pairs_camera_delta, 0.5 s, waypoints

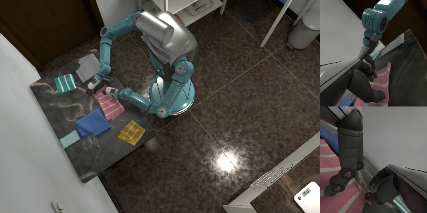R -512 -100 1815, -26 60 76, -67 45 -59, 19, tips 15 30 124, 21 65 126, 4 64 125. L -384 -94 1803, -36 23 90, 89 39 25, 39, tips 16 -15 125, 21 -69 126, 4 -70 125. Base. Camera 2409, -3 -37 -93

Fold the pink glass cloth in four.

R: position x=+0 y=+1 z=+3 rotation rx=+0.1 ry=+0.0 rz=+0.0 grip=+5 thumb thumb_x=+0 thumb_y=-5 thumb_z=+0 index index_x=+0 index_y=+0 index_z=+0 middle middle_x=+0 middle_y=+0 middle_z=+0 | L: position x=-18 y=+26 z=-7 rotation rx=+0.6 ry=-10.0 rz=-9.0 grip=-8 thumb thumb_x=-1 thumb_y=-8 thumb_z=+0 index index_x=+0 index_y=+0 index_z=+0 middle middle_x=+0 middle_y=+0 middle_z=+0 | base forward=+0 left=+0 turn_left=+0.0
